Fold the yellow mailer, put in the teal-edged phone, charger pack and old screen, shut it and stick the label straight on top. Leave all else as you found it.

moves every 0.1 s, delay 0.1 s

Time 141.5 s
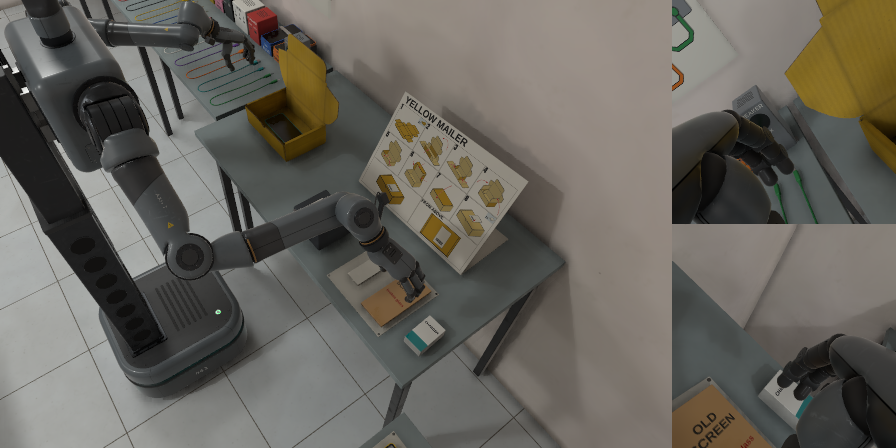C552 R541749409508599509577499436073t517503624i528592625m506592624r483592621e429711400 L424744613512599498420509441050t517487623i527420625m506420625r484420621e308707593

R531516456500513499500t500512500i500494500m500496500e530490520
R525526463499511499500m500496500e529492524
R515520479499506499500t500493499i500502500m500501500
hold
hold
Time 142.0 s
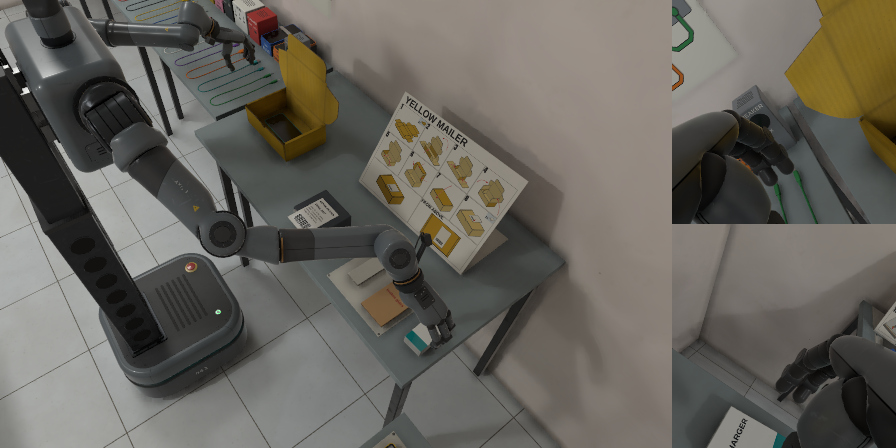C552 R556758388510599509562501421060t517512624i527587625m506588624r483591621e444705410 L424744613512599498420508441050t517487623i527420625m506420625r484420621e308707593

R499499501
Rt500499500
hold
R501501501
R501501501
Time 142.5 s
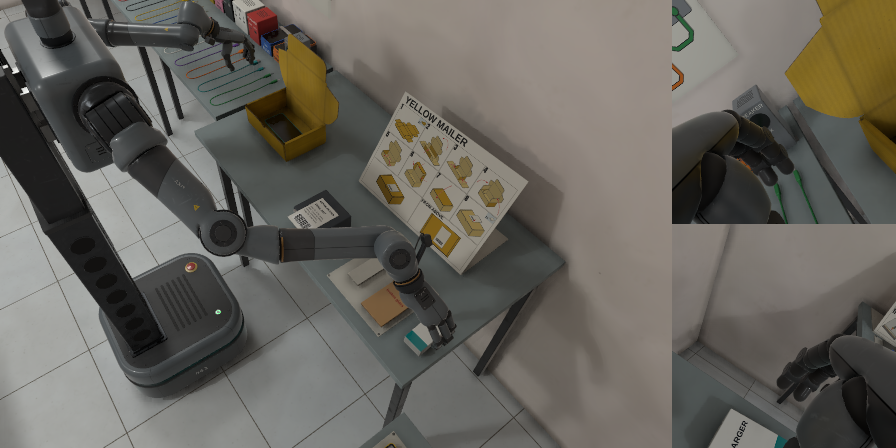C552 R556758388511599508562500421072t517502623i528591625m506591624r483591621e444706410 L424744613512599498420508441050t517487623i527420625m506420625r484420621e308707593

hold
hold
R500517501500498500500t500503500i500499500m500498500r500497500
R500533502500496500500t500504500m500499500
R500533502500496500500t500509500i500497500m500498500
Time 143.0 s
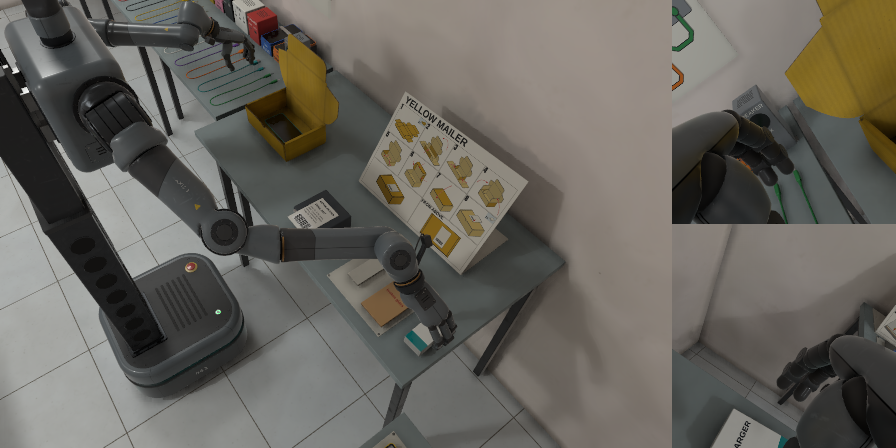C552 R556761388511599509563500422071t517503623i528591625m506591624r483590621e445706411 L424744613512599498420509441050t517487623i527420625m506420625r484420621e308707593

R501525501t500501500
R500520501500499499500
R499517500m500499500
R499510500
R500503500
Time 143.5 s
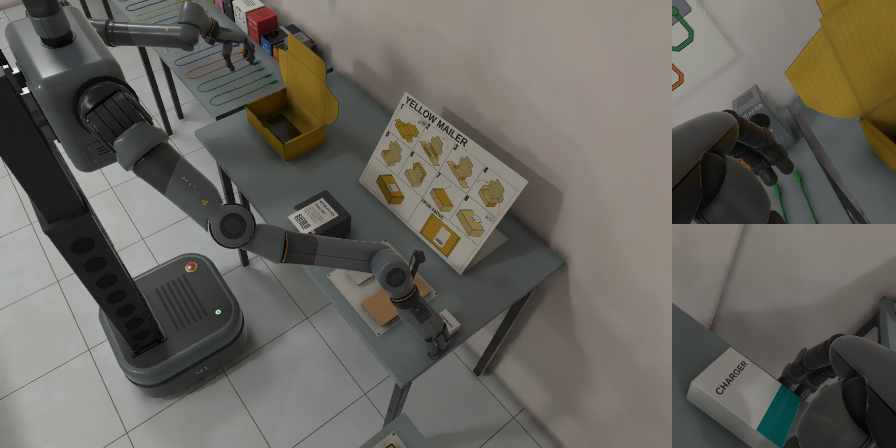C552 R556776389511599509566500425066t517506623i527588625m506588624r484588621e447708417 L424744613512599498420508441050t517487623i527420625m506420625r484420621e308707593

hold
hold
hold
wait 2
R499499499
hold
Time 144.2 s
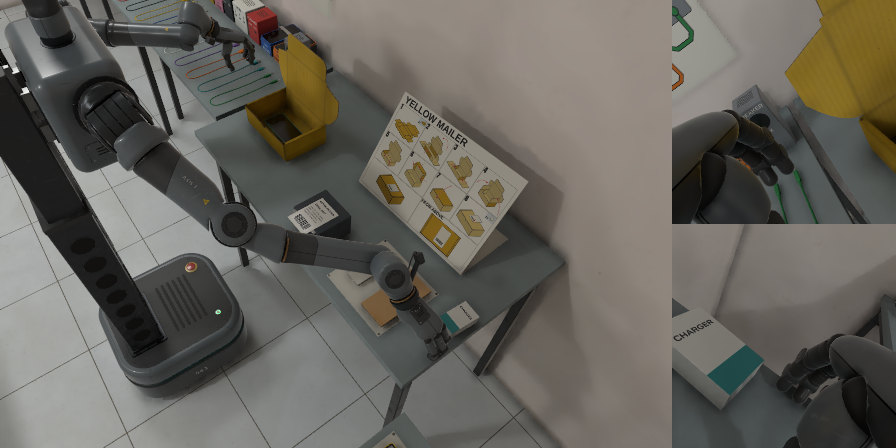C552 R556776389511599509566500425066t517506623i527588625m506588625r484588621e447708418 L424744613512599498420508441050t517487623i527420625m506420625r484420621e308707593

hold
hold
R500476500
R500456500
R499466500
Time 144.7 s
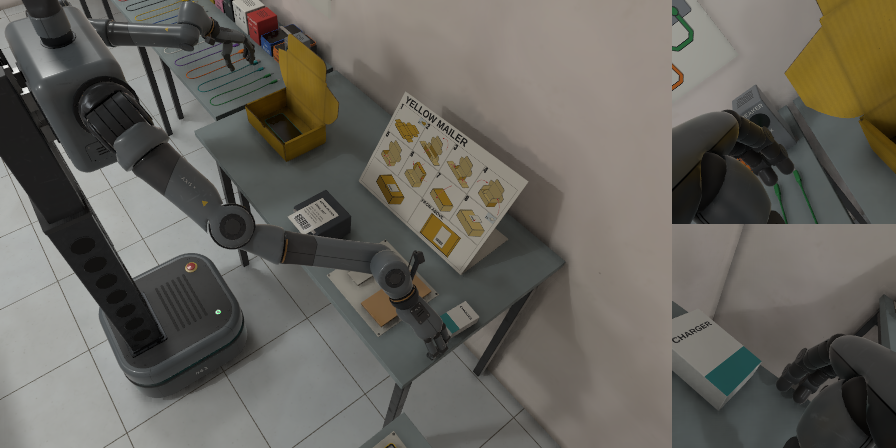C552 R556769389511599509566499425066t517506623i527588625m506588625r484588621e444708412 L424745613512599498420508441050t517487623i527420625m506420625r484420621e308707593

hold
hold
hold
R500500500
hold
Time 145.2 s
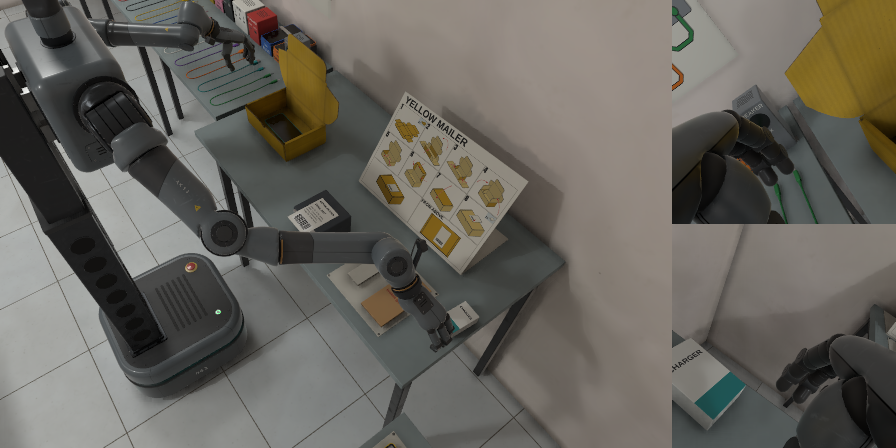C552 R556764389511599509566500425066t517506623i527588625m506588625r484588621e444707411 L424745613512599498420508441050t517487623i527420625m506420625r484420621e308707593

R508497504500502500500t500499500i500501500m500501500r500501500
R523494510500505500500
R529492514500506501500t500498500i500502500m500502500r500502500
R523496515500505501500e533474536
R517497511500504500500e530469540
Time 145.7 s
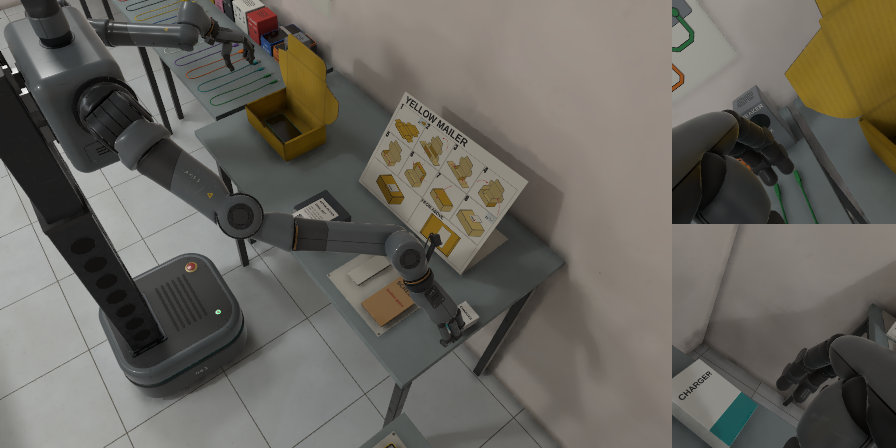C552 R565762394510599509561501421068t517505623i527589625m506590624r484590621e457699425 L424744613512599498420508441050t517487623i527420625m506420625r484420621e308707593

R511491501499503499500e520474531
R505490497499502499500e508488510
hold
hold
hold
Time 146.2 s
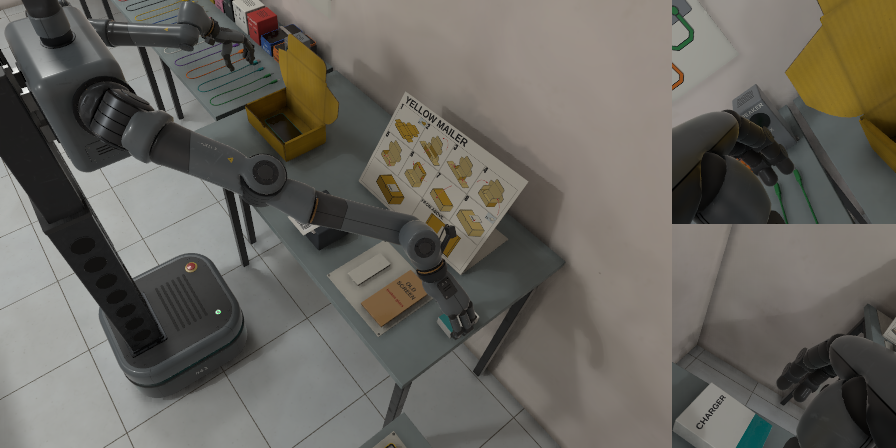C552 R568759395511599508558501418070t517504623i527590625m506590624r484590621e463692433 L424744613512599498420508441050t517487623i527420625m506420625r484420621e308707593

R500501501
hold
hold
hold
R500499500e502500505
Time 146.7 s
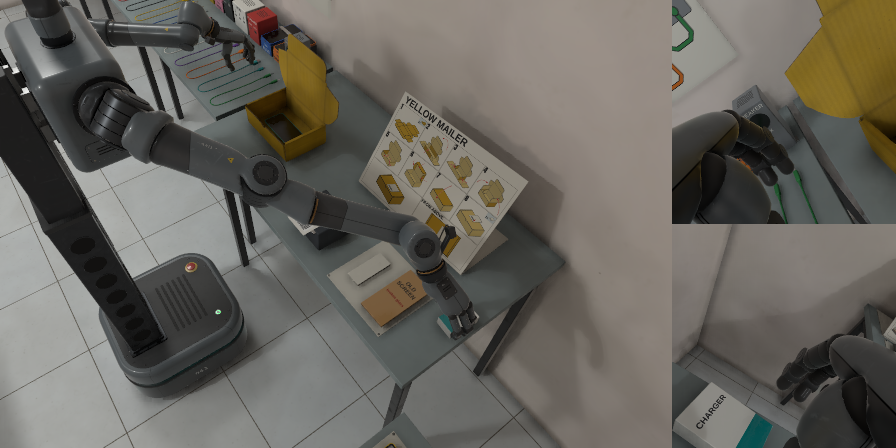C552 R568760395511599508558500418070t517504623i527590625m506590624r484590621e463692433 L424744613512599498420508441050t517487623i527420625m506420625r484420621e308707594

Re505498513
R500500500e506496516
Re506496515 L500499500
hold
Re504497509 Le500502503
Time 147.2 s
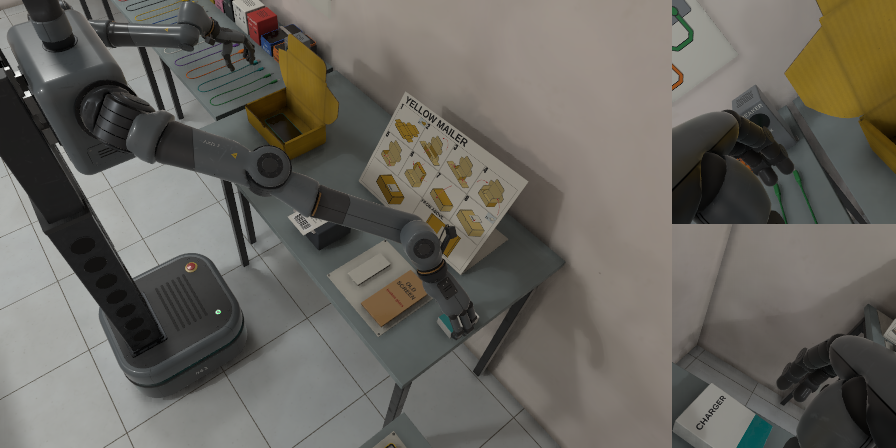C552 R569760395511599508558501418070t517504623i527590625m506590624r484590621e465691439 L424744613512599498420508441050t517487623i527420625m506420625r484420621e308708594

hold
hold
L500500501
hold
hold
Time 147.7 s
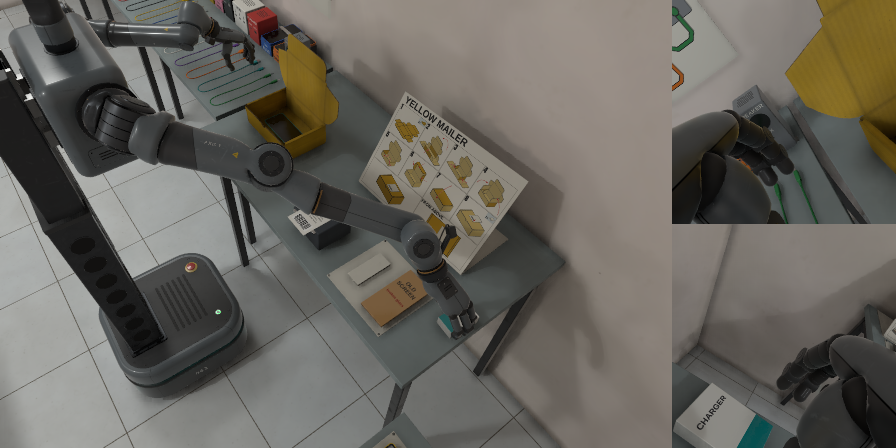C552 R569760395511599508558501418070t517504623i527590625m506590624r484590621e466690441 L424744613512599498420508441050t517487623i527420625m506420625r484420621e308709595

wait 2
L500500500
Re501496500
hold
Re500498497
hold
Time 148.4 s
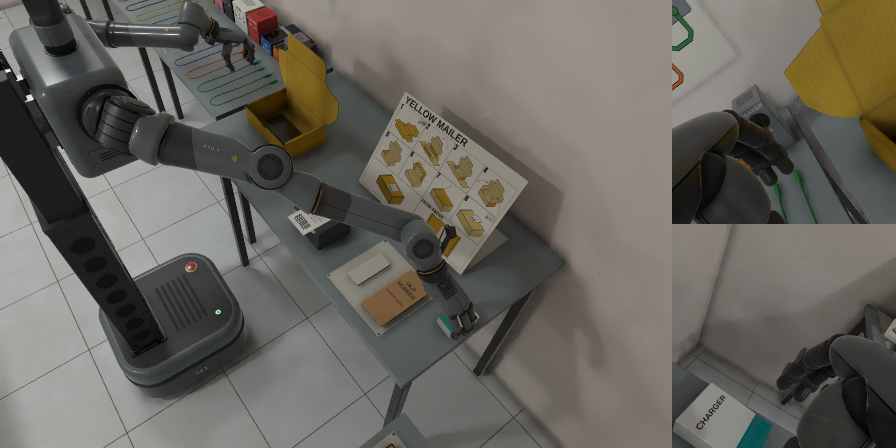C552 R569760395511599508558501418070t517504623i527590625m506590624r484590621e466689440 L424744613512599498420508441050t517487623i527420625m506420625r484420621e308709595

Re499500496
hold
Re499500496
R500500501r500499500e498503495
R502501506501500498500e492521494
